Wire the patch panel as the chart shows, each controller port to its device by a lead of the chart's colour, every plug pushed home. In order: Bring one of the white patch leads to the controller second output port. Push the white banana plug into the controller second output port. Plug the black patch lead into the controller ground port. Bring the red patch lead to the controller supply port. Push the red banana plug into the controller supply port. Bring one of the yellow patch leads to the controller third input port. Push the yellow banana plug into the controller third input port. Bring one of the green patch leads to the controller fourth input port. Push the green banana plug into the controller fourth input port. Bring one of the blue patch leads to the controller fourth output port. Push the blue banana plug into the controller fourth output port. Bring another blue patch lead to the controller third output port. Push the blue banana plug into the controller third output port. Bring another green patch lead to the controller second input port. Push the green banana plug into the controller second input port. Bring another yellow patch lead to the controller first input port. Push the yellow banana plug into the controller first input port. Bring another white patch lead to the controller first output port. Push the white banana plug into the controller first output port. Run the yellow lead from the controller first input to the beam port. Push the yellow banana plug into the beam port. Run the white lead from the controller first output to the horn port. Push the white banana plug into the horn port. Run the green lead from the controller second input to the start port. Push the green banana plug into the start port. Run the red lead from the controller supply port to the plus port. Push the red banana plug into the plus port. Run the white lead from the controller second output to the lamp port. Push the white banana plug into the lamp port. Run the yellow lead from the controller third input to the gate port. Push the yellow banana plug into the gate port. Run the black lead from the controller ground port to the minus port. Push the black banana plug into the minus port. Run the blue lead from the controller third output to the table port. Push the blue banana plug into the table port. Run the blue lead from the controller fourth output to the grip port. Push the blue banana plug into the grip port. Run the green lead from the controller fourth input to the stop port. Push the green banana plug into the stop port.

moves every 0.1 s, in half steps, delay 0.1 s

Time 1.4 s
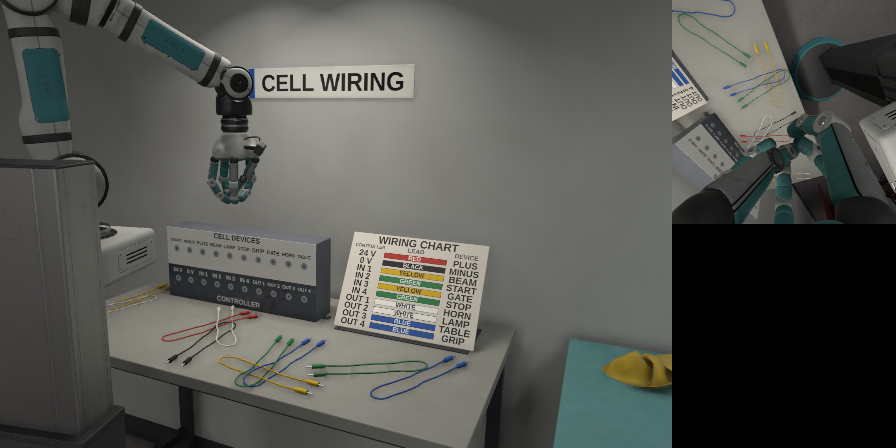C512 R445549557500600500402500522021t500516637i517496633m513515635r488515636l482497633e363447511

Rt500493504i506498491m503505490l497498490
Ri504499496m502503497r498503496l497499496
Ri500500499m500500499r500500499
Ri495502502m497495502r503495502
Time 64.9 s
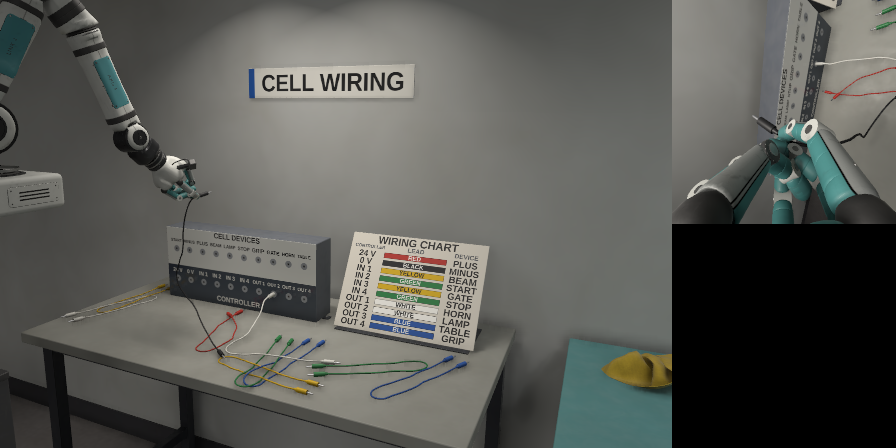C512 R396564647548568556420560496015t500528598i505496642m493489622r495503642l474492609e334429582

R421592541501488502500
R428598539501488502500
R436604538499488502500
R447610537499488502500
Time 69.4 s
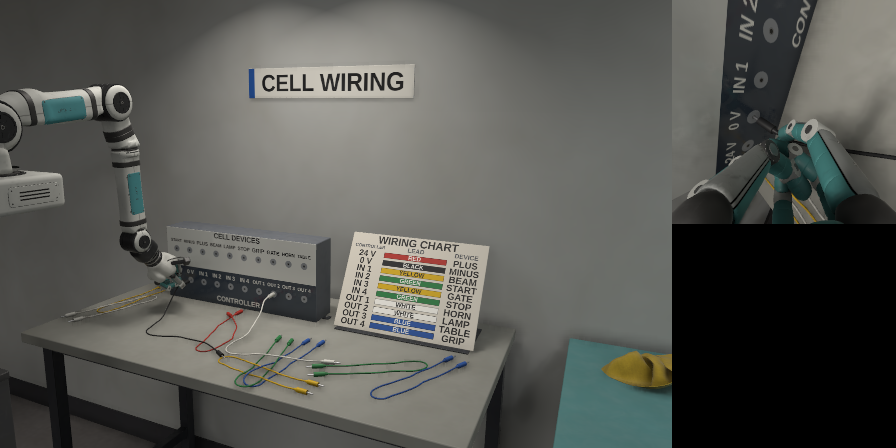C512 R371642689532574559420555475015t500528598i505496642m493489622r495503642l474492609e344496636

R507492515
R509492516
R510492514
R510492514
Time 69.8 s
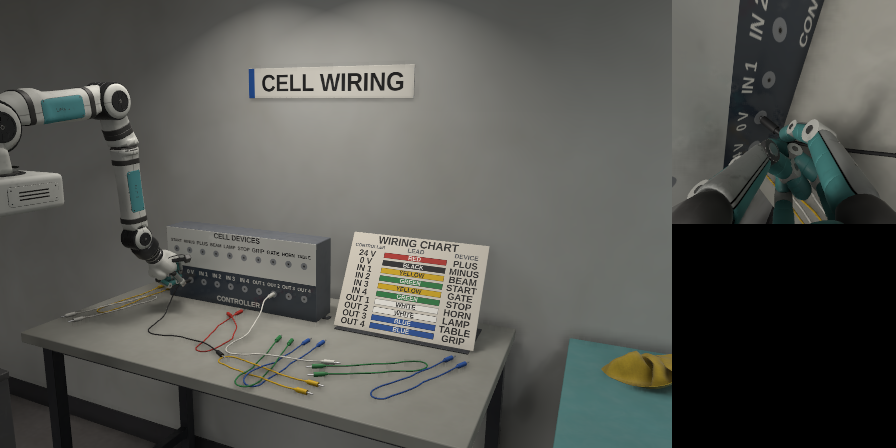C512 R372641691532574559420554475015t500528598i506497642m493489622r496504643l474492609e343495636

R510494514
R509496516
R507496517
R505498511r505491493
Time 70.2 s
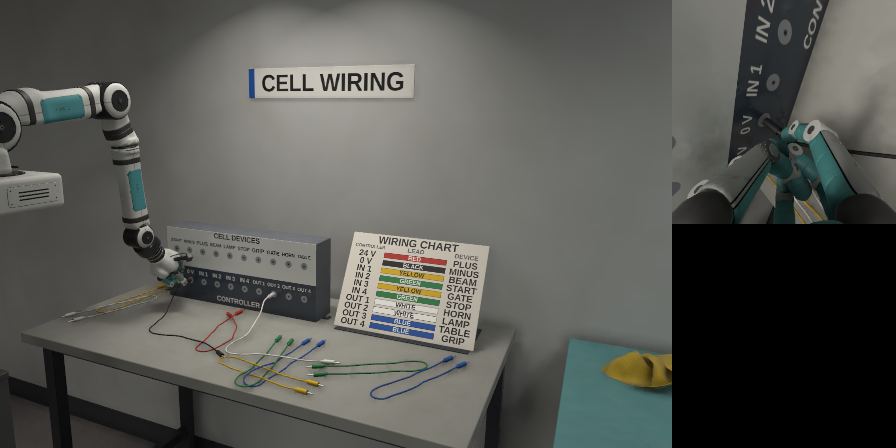C512 R373641693532574558420554475016t500529598i507499642m493489622r497506643l474492609e343495636

R507496508
hold
R506498505
R501500496
R496500489
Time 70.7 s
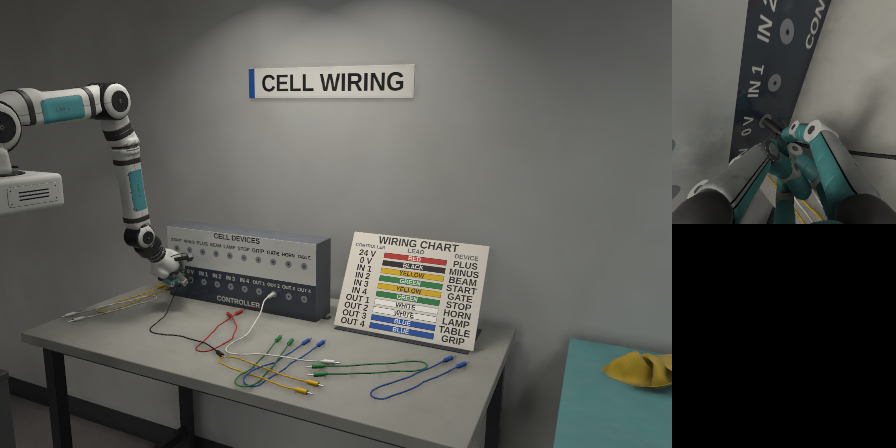C512 R373641693532575558420554475016t500528598i507499642m493489622r497506643l474492609e343495636

R497500490
hold
hold
hold
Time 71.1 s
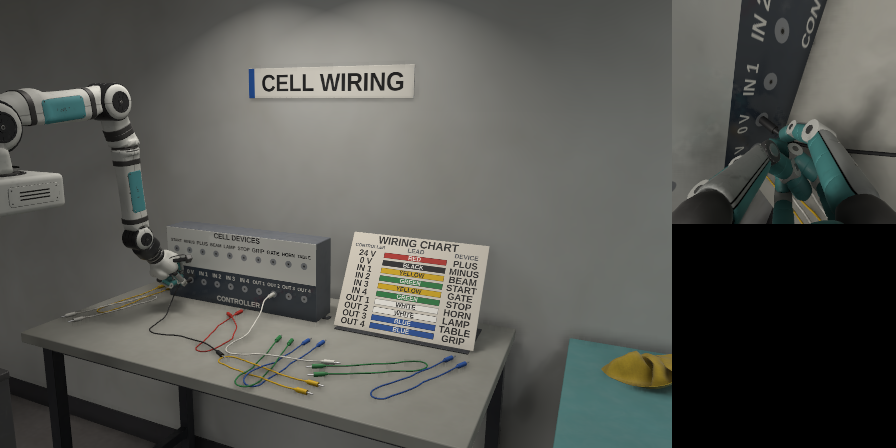C512 R372642692533574559420555475015t500529598i505497642m493489622r495504642l474492609e343495636

hold
Ri508499505r496508504
hold
hold
hold
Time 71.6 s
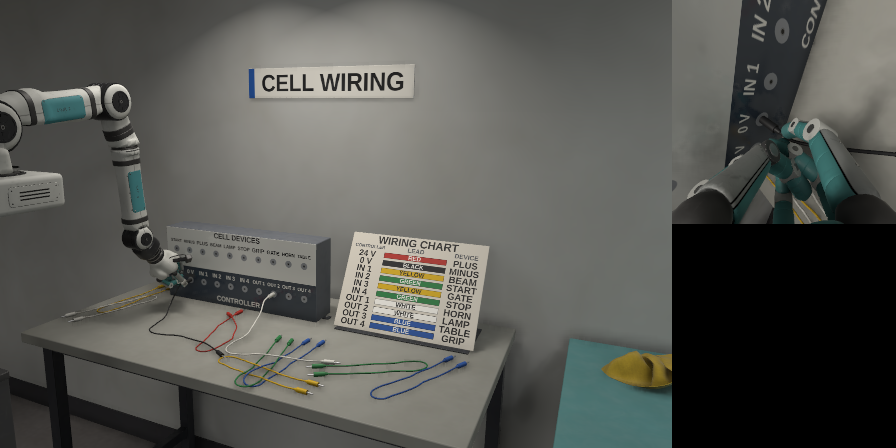C512 R372641692533574559420555475019t500528598i511496646m493489622r493509645l474492609e343495636

hold
Ri501500500
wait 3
R500476485
R504454472
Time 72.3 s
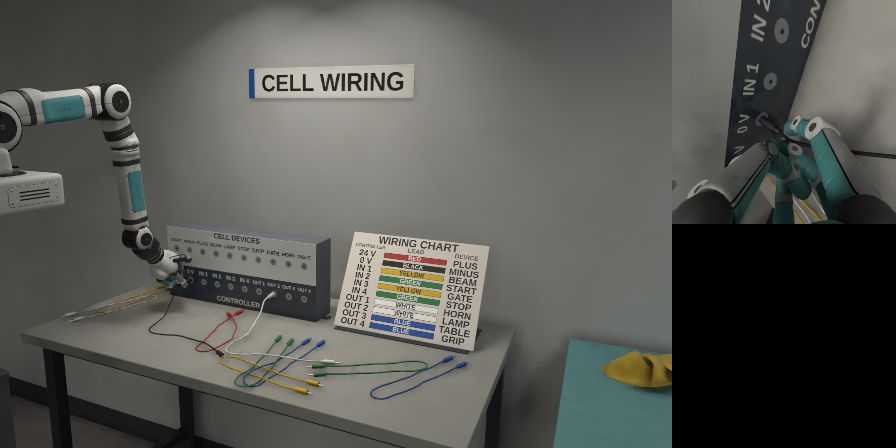C512 R372641691533574559420555475021t500528599i513496647m493489621r491511646l474492609e343495636

R530450453500488500500
R556460437500474500500
R573474430502466501500
R574484434502462501500
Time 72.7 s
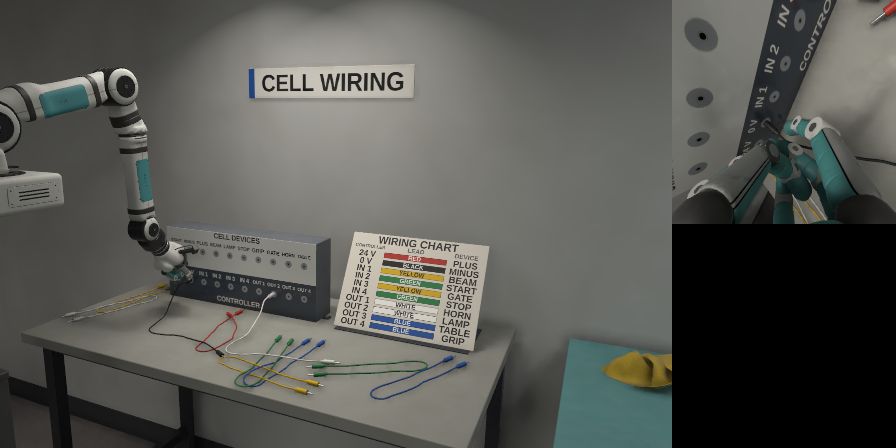C512 R380632681525574562424555466021t500529598i513496647m493489622r491511646l474492609e352486629

R571492437502460501500
R567494440504462501500
R565498440502462501500
R564502443502460499500
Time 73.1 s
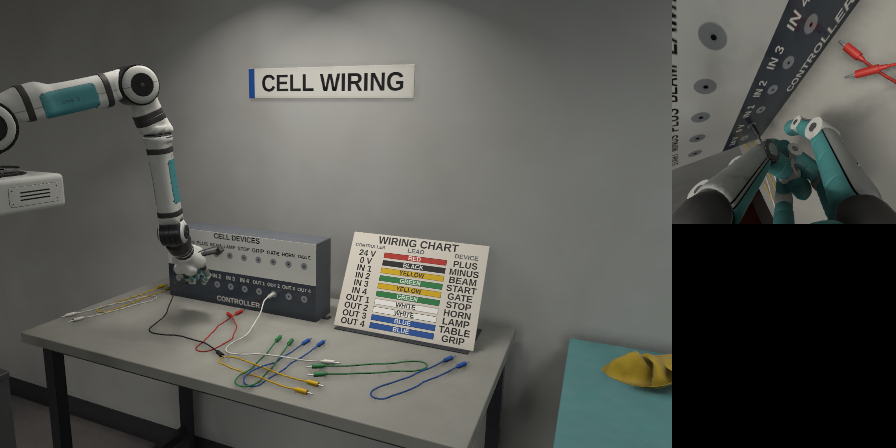C512 R394630668506572569436556447021t500528598i513496647m493489622r491511646l474492609e371485613

R565504445502460499500
R566510442502462501500
R569518439502462501500
R569530439502462501500
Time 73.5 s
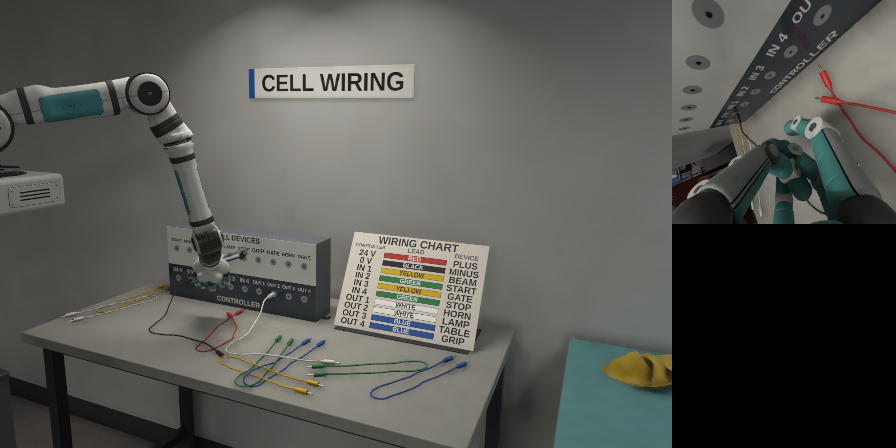C512 R409632656486571569454557432021t500529598i513496647m493489622r491511646l474492609e383491598

R562548443500466500500
R548560452500474500500
R525560472
R507546489
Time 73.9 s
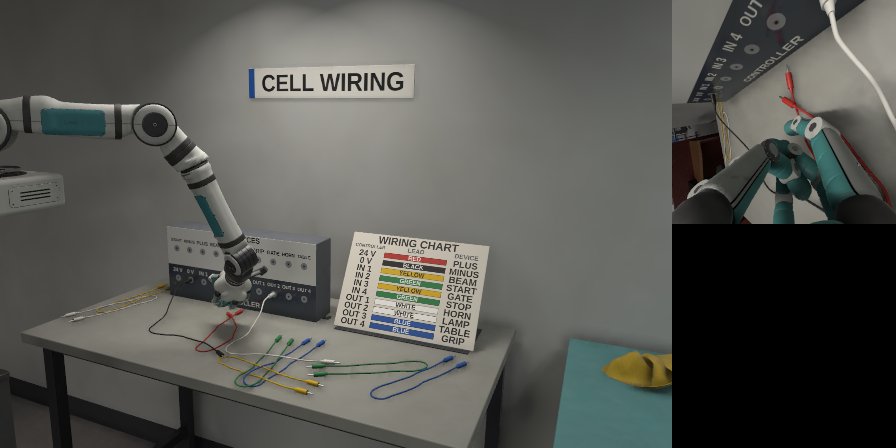C512 R421645644470570565469557424021t500528598i513496647m493489622r491511646l474492609e391513586

R498522499499500498500
R498504501
hold
hold
hold
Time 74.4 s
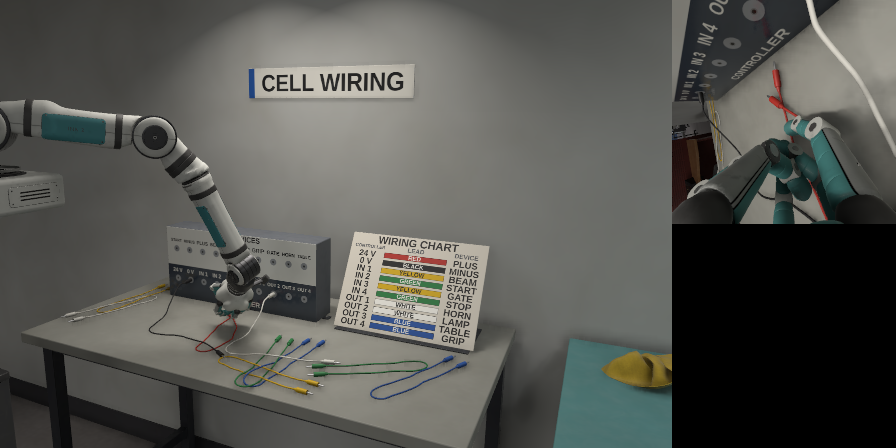C512 R421648644471571565470557424021t500529598i513496647m493489622r491511646l474492609e391516586

hold
hold
R494498502
hold
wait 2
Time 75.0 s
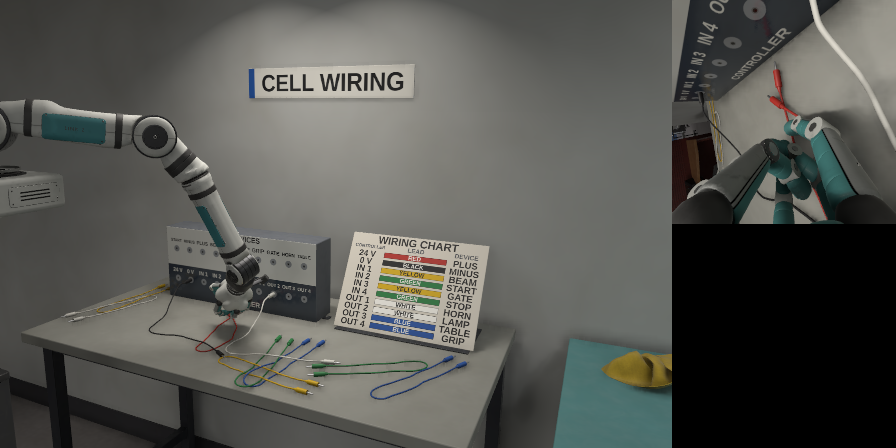C512 R421648645471571565470557424021t500528599i513496647m493489621r491511646l474492609e391516586

R492502515
R488506535500502500500
R482510551
R481514560499504498500
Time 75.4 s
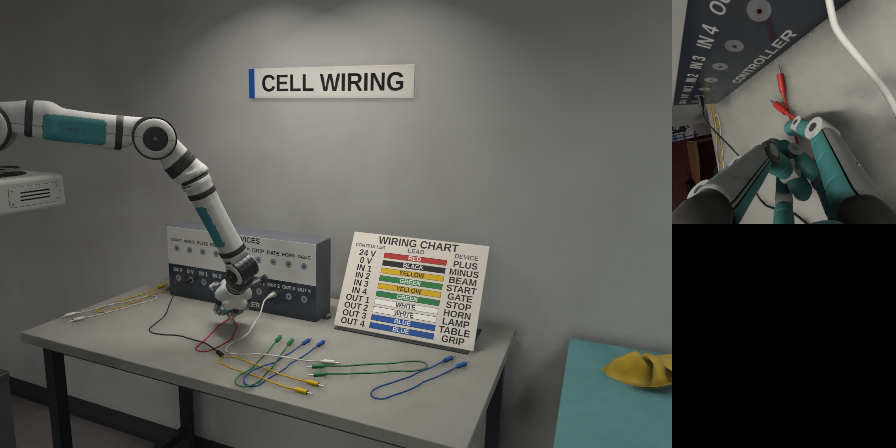C512 R420649650471571565469557424021t500529598i513496647m493489622r491511646l474492609e390517589

R481522560499504498500
R481528554
R488526531502502499500
R494520508
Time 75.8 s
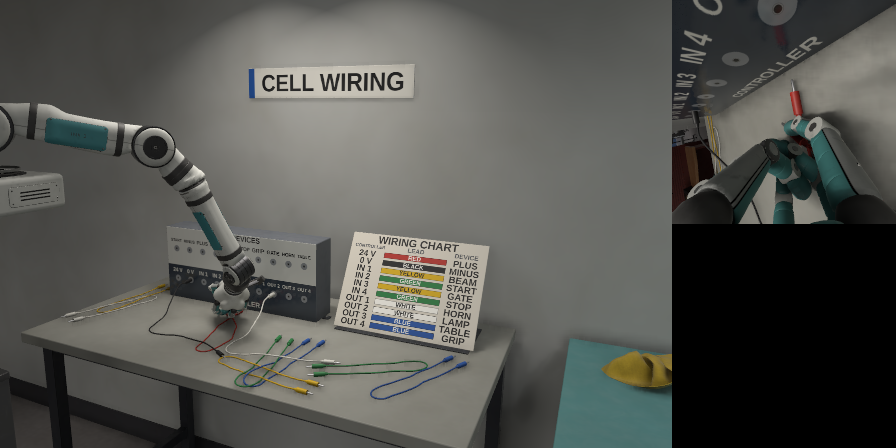C512 R416655662472571565468557424021t500528598i513496647m493489622r491511646l474492609e386523596

hold
R499502498i503501501
Ri505502502r501501501
Ri508503503
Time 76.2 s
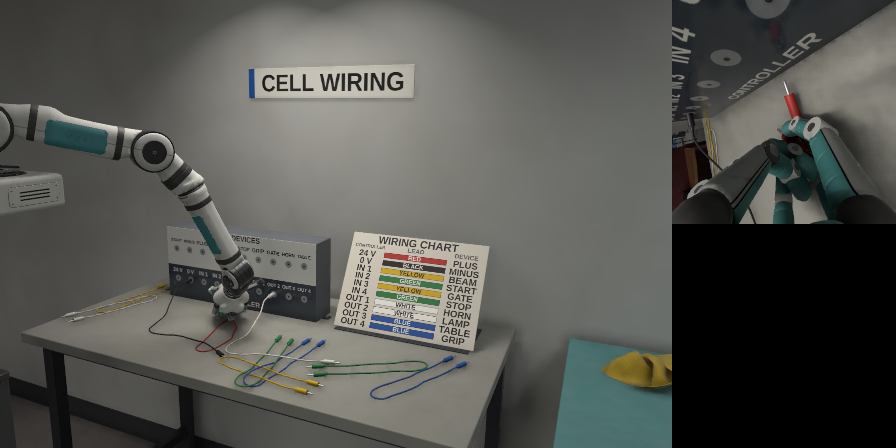C512 R416656662473571566468557425021t500529597i511495645m493489622r491511646l474492609e385526597

Ri510504504r502501502
Ri511504504r503502501
Ri512504504r503503501
Ri512503504r503504500
